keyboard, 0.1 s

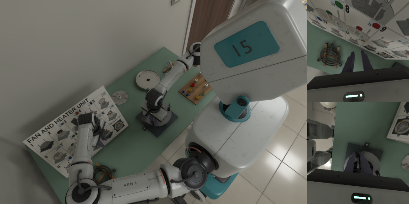R 2 907 419, 0 100 0, -77 0 64, 21. L -265 899 301, 0 100 0, 19 0 98, 26. Camera 1809, 0 85 52, 100 0 0

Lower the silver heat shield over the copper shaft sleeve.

R> r9
